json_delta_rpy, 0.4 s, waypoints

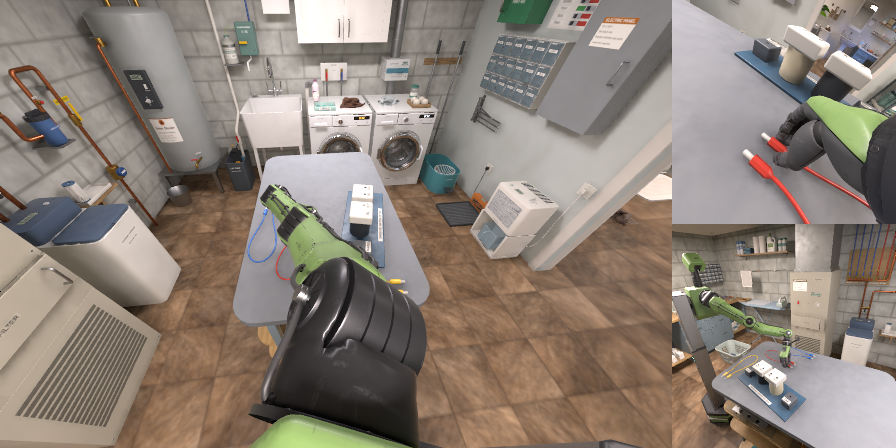R 323 -712 16, 4 -17 -99, -94 -35 2, 18, tips 15 30 125, 24 63 126, 6 65 125, -10 40 66. Base. Head -77 44. Camera 66 -79 664, 16 -70 -69, -98 -22 0

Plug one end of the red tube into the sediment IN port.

{"arm": {"position": {"x": 2.2, "y": 0.5, "z": -4.4}, "rotation": {"roll": 0.4, "pitch": 0.0, "yaw": -0.7}, "grip": 0.15, "thumb": {"thumb_x": -0.1, "thumb_y": -0.6, "thumb_z": 0.1}, "index": {"index_x": -0.1, "index_y": -2.3, "index_z": -0.2}, "middle": {"middle_x": 0.1, "middle_y": -6.7, "middle_z": 0.4}, "ring": {"ring_x": -0.1, "ring_y": -0.2, "ring_z": 0.1}}, "base": {"forward": 0.1, "left": 0.0, "turn_left": 0.0}}
